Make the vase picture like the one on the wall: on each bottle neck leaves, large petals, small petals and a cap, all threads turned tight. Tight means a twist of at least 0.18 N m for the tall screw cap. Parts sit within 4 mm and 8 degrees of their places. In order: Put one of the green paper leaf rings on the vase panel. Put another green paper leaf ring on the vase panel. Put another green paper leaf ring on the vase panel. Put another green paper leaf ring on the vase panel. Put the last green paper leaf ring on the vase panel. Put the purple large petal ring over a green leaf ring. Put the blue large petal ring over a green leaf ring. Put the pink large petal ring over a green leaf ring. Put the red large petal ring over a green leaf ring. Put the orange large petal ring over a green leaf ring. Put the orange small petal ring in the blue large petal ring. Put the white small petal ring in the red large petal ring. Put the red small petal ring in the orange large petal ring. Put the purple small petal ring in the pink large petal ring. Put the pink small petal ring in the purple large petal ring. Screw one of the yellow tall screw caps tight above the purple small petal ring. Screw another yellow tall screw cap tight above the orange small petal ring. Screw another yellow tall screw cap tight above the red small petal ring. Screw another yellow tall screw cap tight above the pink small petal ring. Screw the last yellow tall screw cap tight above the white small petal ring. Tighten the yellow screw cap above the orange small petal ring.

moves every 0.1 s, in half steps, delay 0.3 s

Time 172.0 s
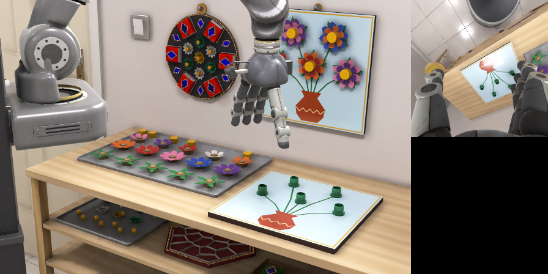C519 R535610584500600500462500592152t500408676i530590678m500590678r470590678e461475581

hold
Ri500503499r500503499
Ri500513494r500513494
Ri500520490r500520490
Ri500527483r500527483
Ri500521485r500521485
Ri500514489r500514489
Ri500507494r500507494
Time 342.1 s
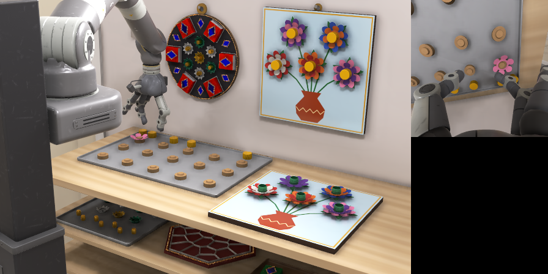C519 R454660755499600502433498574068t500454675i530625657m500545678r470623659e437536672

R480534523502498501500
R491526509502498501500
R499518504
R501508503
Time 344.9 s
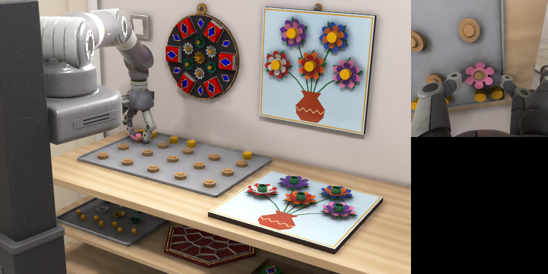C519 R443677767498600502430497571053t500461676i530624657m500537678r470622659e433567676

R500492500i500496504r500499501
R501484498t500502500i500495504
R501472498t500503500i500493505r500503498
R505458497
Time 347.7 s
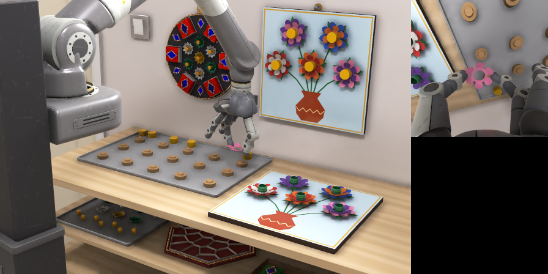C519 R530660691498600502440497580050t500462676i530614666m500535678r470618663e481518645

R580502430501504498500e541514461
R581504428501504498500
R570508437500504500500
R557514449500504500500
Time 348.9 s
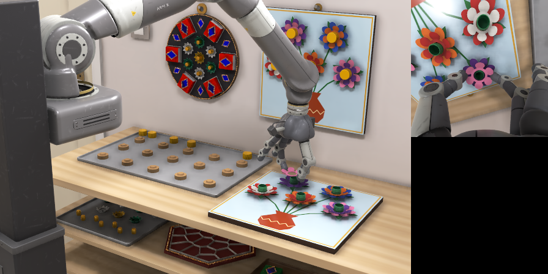C519 R566667660498600503447497585050t500462676i530614666m500535677r470618663e502530626

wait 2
R503502503
R506506506
R506508506
R504508506
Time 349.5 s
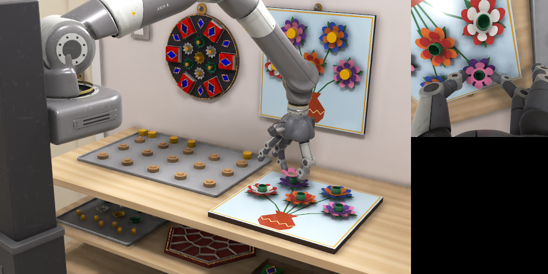C519 R566667660498600503447497585050t500462676i530614666m500535677r470618663e502531626

R505506504
R502506501
R500508500
R500510500
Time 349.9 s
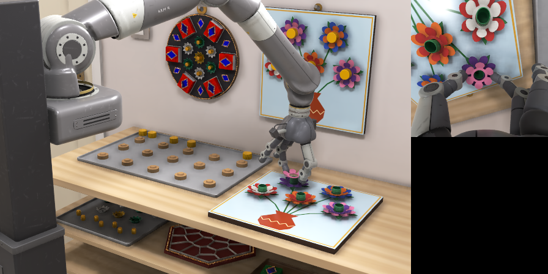C519 R567669661498600503447497585050t500462676i530614666m500535677r470618663e503533627

hold
hold
hold
hold
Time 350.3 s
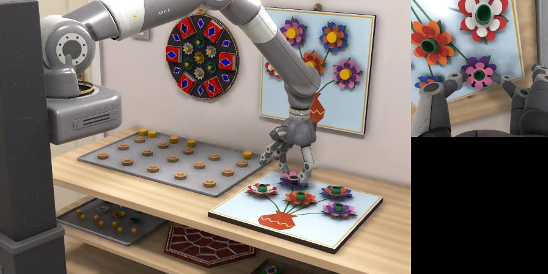C519 R567671661498600503447497585050t500462676i530614666m500535677r470618663e503535627

Rm500498500
Rt500501500m500499500
Rt500499500m500501500
Rt500497500m500502500
Rt500496500m500504500
Rt500495500m500504500
Rt500493500i500505496m500507500r500503497
Ri500508494r500505496
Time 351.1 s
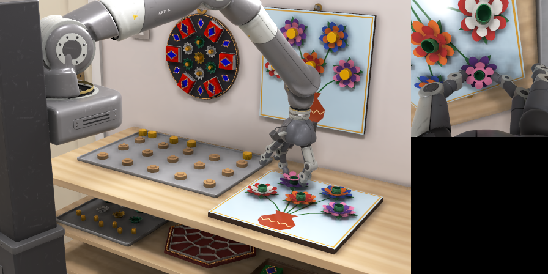C519 R567671662498600503447497585053t500461676i530614666m500536678r470618663e503535627

Ri500508493
Ri500506495
Rr500505496
R500492500
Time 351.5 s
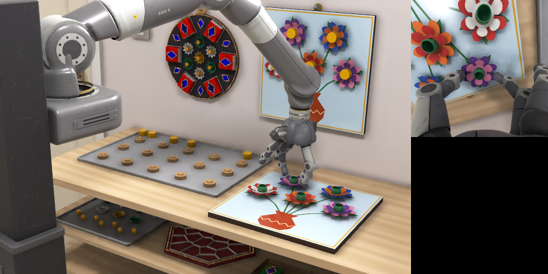C519 R567671662498600503447497585065t500455676i530618663m500543678r470618663e503535627

R500482500i500501499
R497468501
R493460508
R485460533503498499500
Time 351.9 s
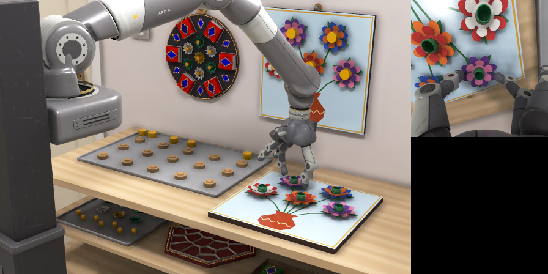C519 R567670662498600503447497585068t500453676i530624657m500544678r470623658e503535627

R472466558505494497500
R465480573505488497500
R461492578506486496500e475492532
R463498580508486494500e475496532
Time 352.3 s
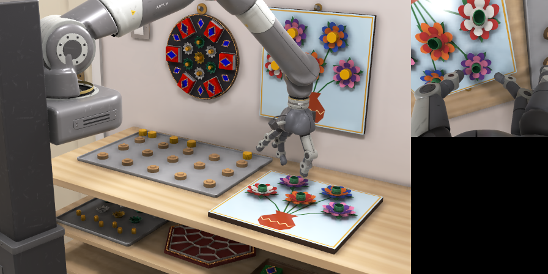C519 R566662665499600504446496584068t500453676i530624657m500544678r470624657e501529627

R463500580508486494500
R461500580508484494500
R461500580508484494500
R461500580508486494500
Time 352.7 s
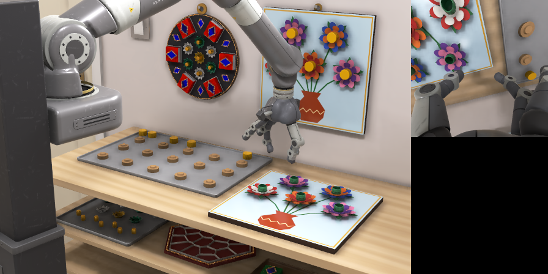C519 R558659682501600509438494578068t500453676i530624657m500544678r470624657e495526634

R461500578508486494500
R461502580509486492500
R463506580509486492500
R465512573507484492500
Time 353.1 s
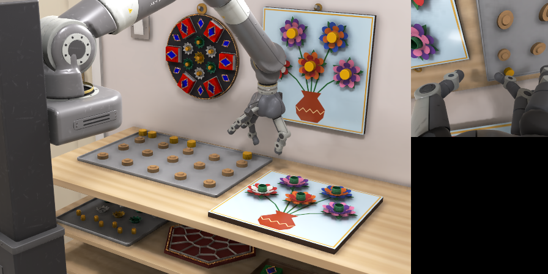C519 R549660700504599515429493570068t500453676i530624657m500544678r470624657e491527640

R468520563507484492500
R478526547509486492500
R487532527509488492500
R494526513506490494500
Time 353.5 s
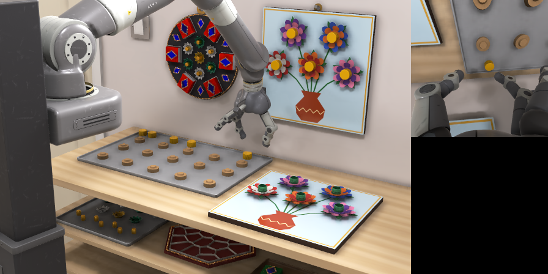C519 R541661718508598521421493561068t500453676i530624657m500544678r470624657e486530646

R497518503504492495500
R498510499
hold
hold
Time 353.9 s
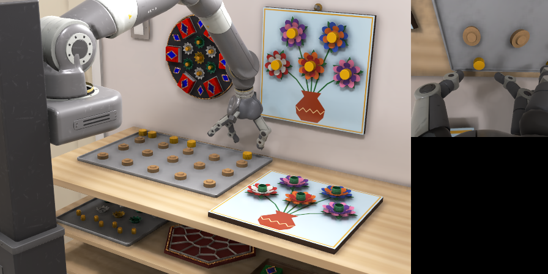C519 R537667725511596526415495553068t500453676i530624657m500544678r470624657e486535648

R501504498t500504500m500496501
R501510498501500503500t500512500m500488501
R501516498t500512500m500488500
R503518497t500502500m500498500
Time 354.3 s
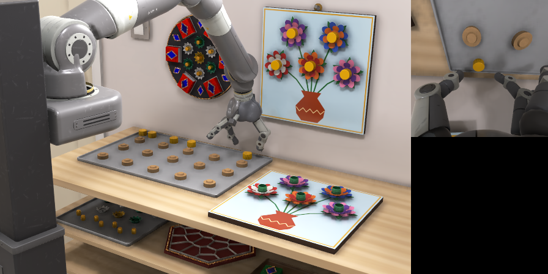C519 R537669725511595527414495551068t500453676i530624657m500544678r470624657e486535648

R500520500t500504499i500497503m500496499r500497502
R498522499t500504500i500501500r500500499
R500518500t500503499i500499501m500496499r500499500
R500512500t500502500i500497503m500497500r500497503
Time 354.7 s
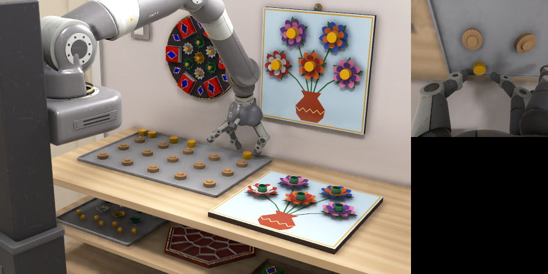C519 R537672725510596528414494551050t500462676i530624657m500535678r470624657e487538648

R500506500t500503500i500501499m500499500r500502499
Rt500502500i500502498m500498500r500501500
Ri500503497m500500501r500502498
Rt500502500i500499500m500497500r500498501
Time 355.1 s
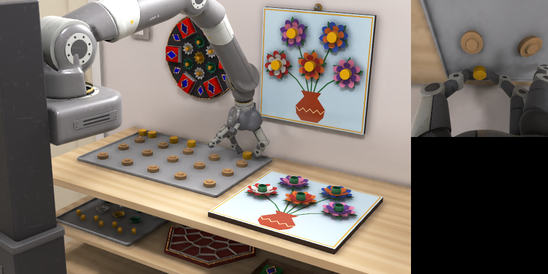C519 R537676725510596528414494551042t500465676i530621660m500531678r470622659e488541648

Rt500504500i500501499m500497500r500500499
Rt500505500m500495500
Rt500504500m500495500
Rt500504500m500495500
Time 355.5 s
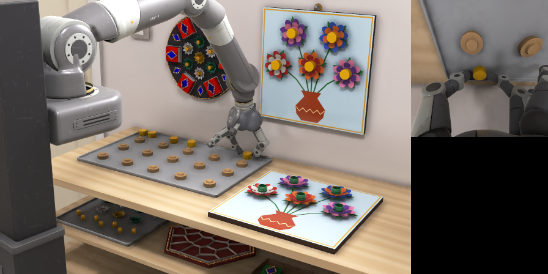C519 R537676725510595528414494551039t500467676i530623658m500529678r470620661e488541648

Rt500504500m500495500
Rt500504500m500495500
Rt500502500i500498501m500496499r500505496
Rt500502499i500494505m500496498r500502498
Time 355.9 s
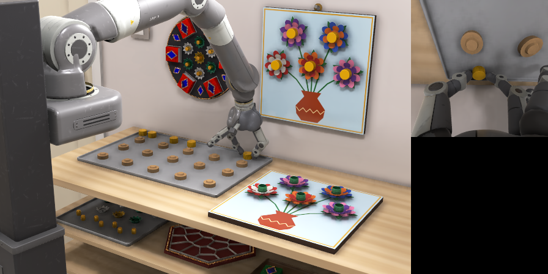C519 R537676725510595528414494551028t500472676i530625657m500524678r470619662e488541648

Ri500493506r500499500
R500494500r500498502
R500484500i500493505
R501470498i500493505r500502498
R501460496e491466497
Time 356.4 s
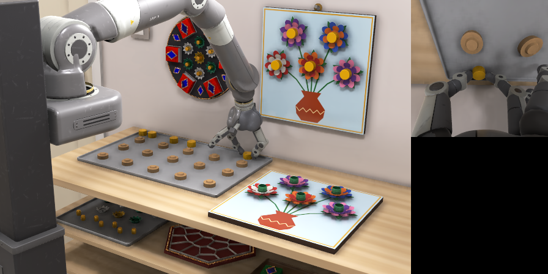C519 R537676725510595528414494551027t500473676i530620661m500523678r470618663e488541648

R507446485500502500500
R513438468
R530444442500504500500
R539460420500506500500
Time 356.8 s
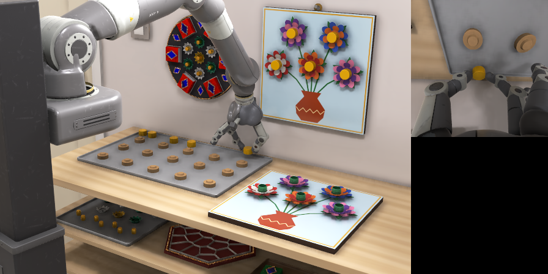C519 R538670725510595528414494551027t500473676i530612667m500523678r470614666e487536648

R544478411499506502500
R545492410499506502500
R546500406497506501500
R546500406500506500500
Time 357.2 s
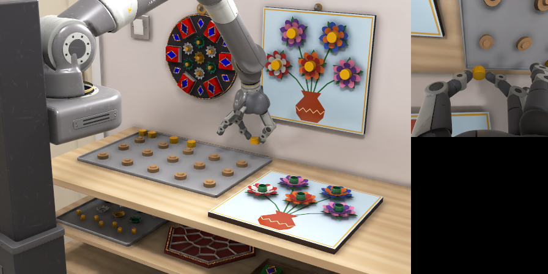C519 R543658713512595528416495554027t500473676i530611667m500523678r470612667e489523639

R546500408500506500500
R546500408500506500500
R546500408500506500500e522492446
R546500406500506500500
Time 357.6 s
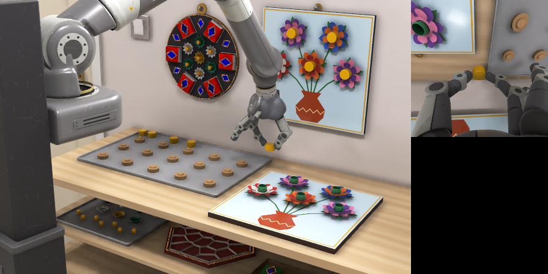C519 R553657692513595527418494557027t500473676i530611667m500523678r470612667e497519626

R546500408499506502500
R546500408497506501500
R546500408498506499500
R545500410500506500500
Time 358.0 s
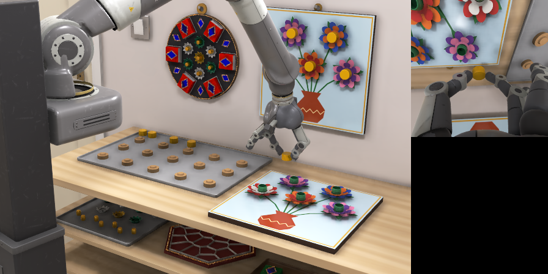C519 R564657671514595527421494561027t500473676i530611667m500523678r470612667e502517613

R546500408500506500500
R546500406500506500500
R546500408500506500500
R545500410500506500500
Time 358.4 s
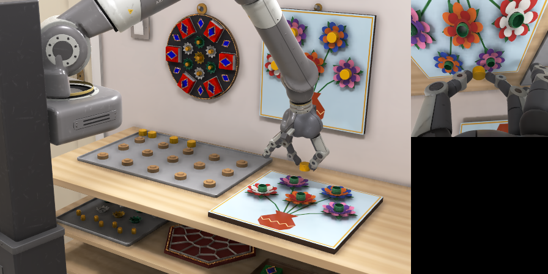C519 R574657650515596526424494565027t500473676i530611667m500523678r470612667e507517599

R541504417500506500500
R534508429500508500500
R526512448500508500500e507514479
R520514460499506497500e506512487
